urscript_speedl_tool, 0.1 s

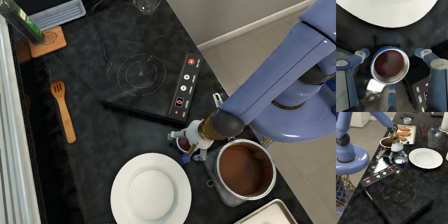R 36 644 138, -31 95 3, -39 -16 91, 111, tips 0 -63 146, 55 32 147, -55 32 147. Camera 1596, -5 93 36, 100 6 0

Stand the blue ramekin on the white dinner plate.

speedl(in_tool([-0.018, -0.011, 0.044, 0.00, 0.00, 0.00]), a=5)
rq_move(72)
set_thumb([0.000, 0.000, 0.000])
set_index([-0.015, -0.003, 0.009])
set_middle([0.000, 0.000, 0.000])
